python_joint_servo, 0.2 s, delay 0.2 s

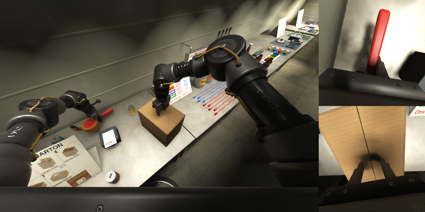R joints 100 -6 -125 78 -56 17 -52, 545 -12 231, 0 0 -100, 74 -67 0, 49. L joints 68 36 -107 35 -47 21 52, 614 481 57, 15 -15 -98, -73 -68 -1, 22. Torso joints 873. Base. Head 0 50. Camera 126 1 785, 64 0 -77, 0 -100 0
right.servo_j([1.751, -0.098, -2.188, 1.367, -0.977, 0.296, -0.904])
right.gripper.move(0.049)
left.servo_j([1.191, 0.629, -1.874, 0.617, -0.823, 0.358, 0.901])
left.gripper.move(0.022)
torso.move(0.873)
base.move(0.000, 0.000, 0.000)
head.move(0.001, 0.873)

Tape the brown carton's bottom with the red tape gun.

right.servo_j([1.743, -0.100, -2.193, 1.359, -0.972, 0.293, -0.907])
right.gripper.move(0.048)
left.servo_j([1.371, 0.813, -1.749, 1.163, -1.031, 0.093, 1.117])
left.gripper.move(0.000)
head.move(-0.001, 0.873)
